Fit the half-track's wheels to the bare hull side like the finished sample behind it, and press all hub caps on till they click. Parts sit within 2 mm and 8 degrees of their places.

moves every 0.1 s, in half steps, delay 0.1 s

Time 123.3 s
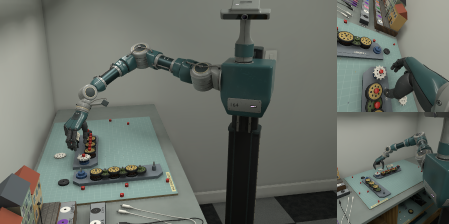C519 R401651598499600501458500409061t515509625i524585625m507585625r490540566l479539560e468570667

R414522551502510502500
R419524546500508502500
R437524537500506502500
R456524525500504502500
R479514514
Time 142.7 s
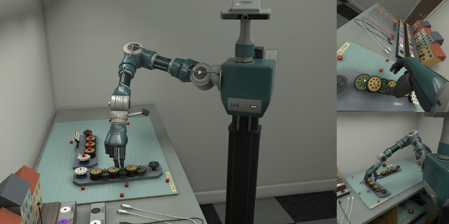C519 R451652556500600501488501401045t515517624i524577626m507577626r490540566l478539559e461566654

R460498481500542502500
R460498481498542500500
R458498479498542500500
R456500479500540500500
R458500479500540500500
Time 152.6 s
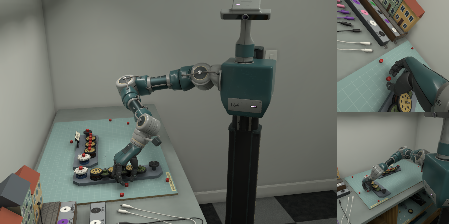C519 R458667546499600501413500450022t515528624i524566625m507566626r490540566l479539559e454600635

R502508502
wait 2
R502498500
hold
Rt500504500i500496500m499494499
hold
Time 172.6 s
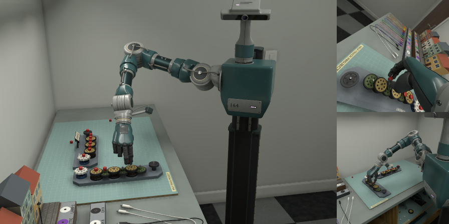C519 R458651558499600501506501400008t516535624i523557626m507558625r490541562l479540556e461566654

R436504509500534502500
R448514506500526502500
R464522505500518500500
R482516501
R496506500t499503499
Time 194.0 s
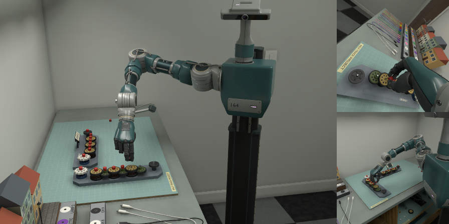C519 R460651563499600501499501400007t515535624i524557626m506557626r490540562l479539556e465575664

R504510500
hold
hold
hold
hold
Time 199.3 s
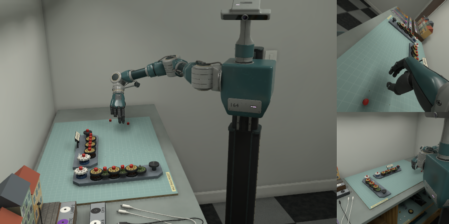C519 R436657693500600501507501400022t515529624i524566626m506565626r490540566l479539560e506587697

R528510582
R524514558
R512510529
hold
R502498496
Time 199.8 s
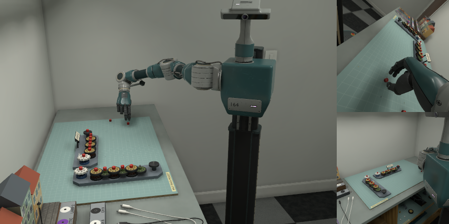C519 R442660713500600501508501400022t515529624i524566626m506565626r490540566l479539560e503591696

hold
hold
R502506498
R504514498
R504524498
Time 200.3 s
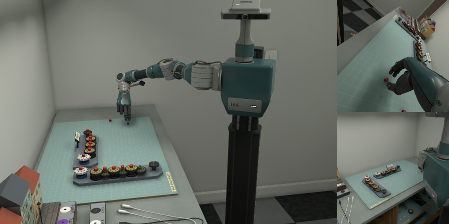C519 R442661713500600501508501400022t515529624i524566626m506565626r490540566l479539560e502591696

R502530498
R502526496
R502518494
hold
hold
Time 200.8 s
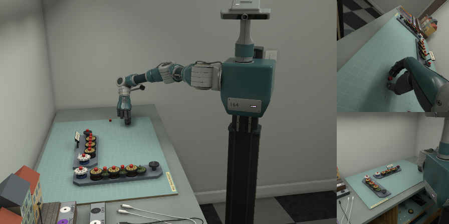C519 R442667713500600501508501400022t515529624i524566626m506565626r490540566l479539560e501595695

R502498498
hold
hold
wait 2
R504498496
R504498494
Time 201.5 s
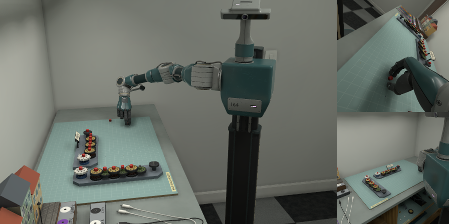C519 R442667713500600501508501400022t515529624i524566626m506565626r490540566l479539560e501596695

hold
hold
hold
Rt500505500i500493500m500494500
hold
Rt500505500i500492499m500494499
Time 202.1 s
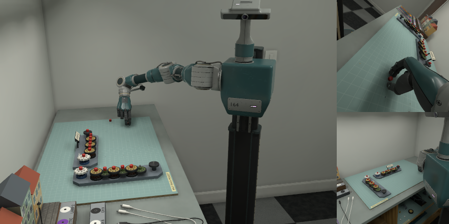C519 R442667713500600501508501400019t515530625i524564626m506564626r490540566l479539560e501596695

Rt500505500i500492499m500494499
Rt500505500m500495500
Rt500500499i500499500m500495500
R504498496t501505498i499498499m500499499r500500499l500500499
Rr500500498l500500498
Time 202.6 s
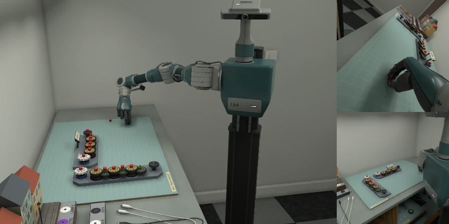C519 R442667713500600501508501400007t515534625i524556626m506556626r490540566l479539560e501596695

Rm500501499r500500497l500500498
R502498496l500500498
hold
hold
R502474494m500498499r500501499l500500499
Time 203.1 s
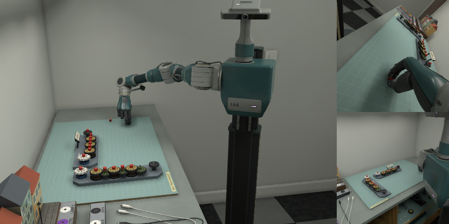C519 R442667712500600501508501400007t515535624i524556626m506557625r490540563l479539557e501595695

R499452488
R495448464e511460509
R487464437e513468507
R481478409e510474505
R476486391
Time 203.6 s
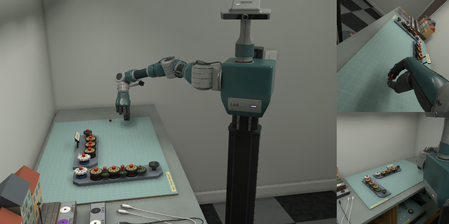C519 R441659706500600502508502400007t515535624i524556626m506557625r490541562l478539556e505588697

R477490383
R481492381
R485490381e488490497
R491490380e484490495
R495490380
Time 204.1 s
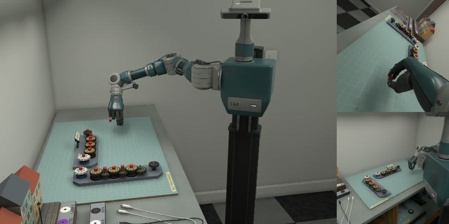C519 R435657679500600502508502400007t515535624i524556626m506557625r490541562l478539556e506584698

R497490382498500500500
R503492381
R507492381e469488486
R513490381
R517490382
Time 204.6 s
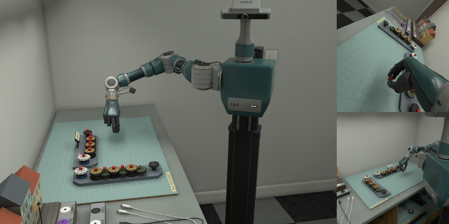C519 R434655649500600502508502400007t515535624i524556626m506557625r490541562l478539556e502581696

R521490384
R525492384
R530492385
R536490385
R540490389
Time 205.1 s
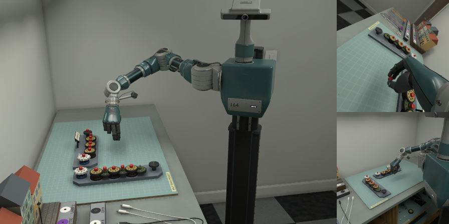C519 R439653621500600501508501400007t515535624i524556626m506557625r490541562l478539556e494577691

R544490390
R548492392500500500500
R552492394
R556492396
R561492397
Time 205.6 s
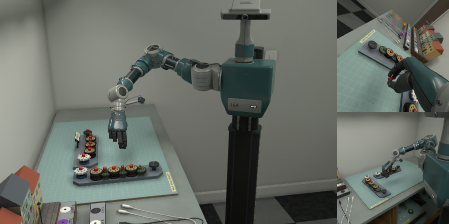C519 R450652593500600501509501400007t515535624i524556626m506557625r490541562l478539556e482572682

R565492401
R565494405
R560496417
R551500434
R533514459
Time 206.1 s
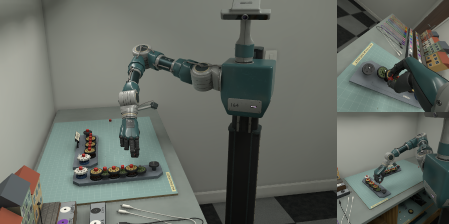C519 R464650571499600501509501400007t515535624i524556626m506557625r490541562l478539556e469571668

R519528481
R508524495
R504510500
hold
hold
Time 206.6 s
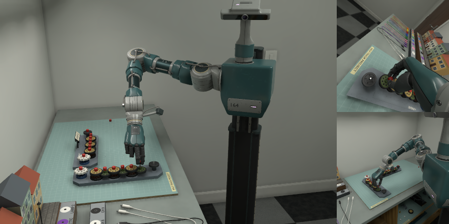C519 R469654564500600500509500400007t515535624i524556626m506557625r490541562l478539556e464574663

hold
hold
R502502504
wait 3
R502500500
R502504500
R502510500
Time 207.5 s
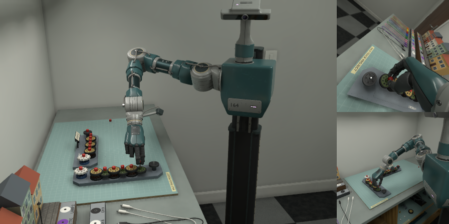C519 R469655564500600500509500400007t515535624i524556626m506557625r490541562l478539556e464573663

R504514500
R504510500
hold
hold
hold
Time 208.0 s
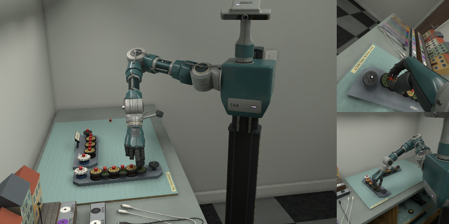C519 R469657564500600500509500400007t515535624i524556626m506557625r490541562l478539556e464574662

R502500500t500502500i500498500m500499500
Rt500499500i500499500m500499500
Ri500501500m500501500
R504498500t500499500i500502500m500502500
Rt500498500i500503500m500503500
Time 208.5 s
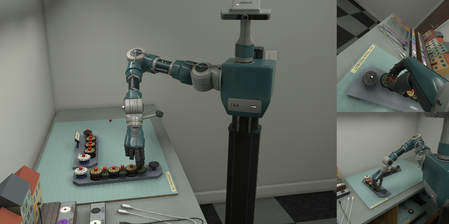C519 R469657564500600500509500400009t515533625i524557626m506557625r490541562l478539556e464574662

R504496500t500497500i500503500m500503500
R502494500t500495500i500508500m500506500r500500502l500500501
R502492502t500497500i500506499l500500502
R498480504
R491466511500502500500r500500502l500500502
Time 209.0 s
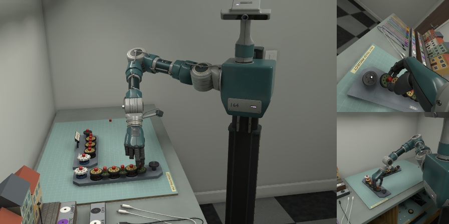C519 R469656564500600500509500400020t514529625i524564626m506564625r490541563l478539557e464574662

R466466529500506500500e525486534
R439476549500510500500r500499501e533484542
R421488566500514500500r500499501l501500501e540484549
R415494577500516500500
R414496581500518502500
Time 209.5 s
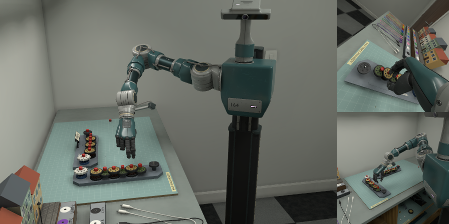C519 R458650573500600501503501400022t514528624i524565625m506565625r490540566l478539559e471570671

R416500584500520502500
R420500586500520500500
R422500590500522500500
R427498592502524500500
R431498595502526500500
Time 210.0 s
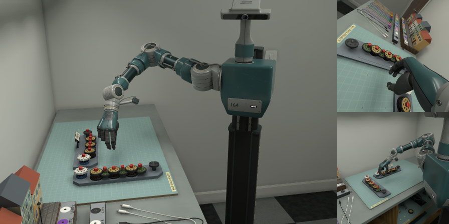C519 R437650594500600500486500401022t514528624i524565625m506565625r490540566l479539560e480570681

R435498597500526500500
R439500601500528502500
R446500604502528502500
R450500606502528500500
R454498608500530500500
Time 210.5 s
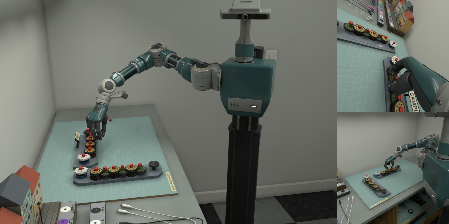C519 R421649619499600501463501407022t514528624i524565625m506565625r490540566l479539560e489571688

R458500609500530500500
R466498613502530502500
R470498615502530502500
R478500614502528500500
R482502614500528500500
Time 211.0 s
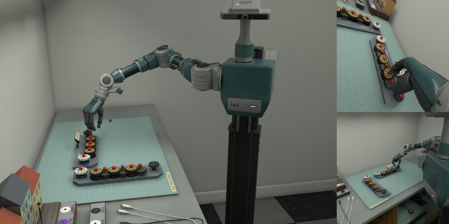C519 R411649648499600501441501419022t514528624i524565625m506565625r490540566l479539560e496574693

R487506615500528500500
R493512615502526500500e515520509
R499516614502526500500e513520507
R503518614502524500500e510522505
R509518616500522500500
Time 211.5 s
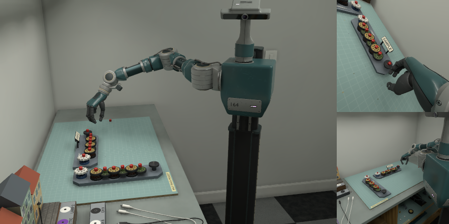C519 R407651677500600501424501435022t514528624i524565625m506565625r490540566l479539560e502578696

R513518615500522500500
R516520613502520500500
R520518611502518500500
R524518609502516500500e494534494
R526516602502514500500e487532491
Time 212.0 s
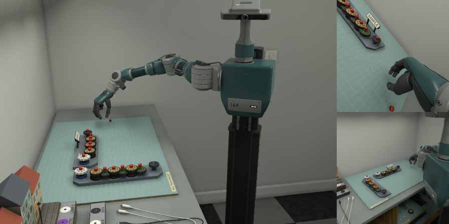C519 R410656707500600501413501450022t514528624i524565625m506565625r490540566l479539560e505586697

R522518583502512500500e477532490
R516518559e475532486
R510510529
R505502508502502500500
hold
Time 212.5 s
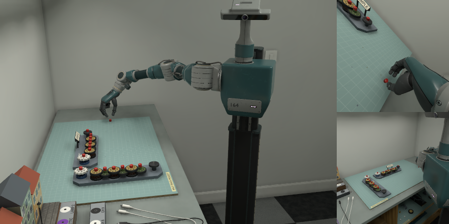C519 R415660726501600501409501458022t514528624i524565625m506565625r490540566l479539560e503593696

hold
hold
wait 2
R502498494
hold
hold
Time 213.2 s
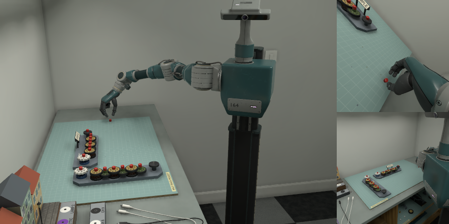C519 R415660726501600502409501458022t514528624i524565625m506565625r490540566l479539560e503592696

hold
R504504496
R506512496500500502500
R506524496
R504530498
R502526496
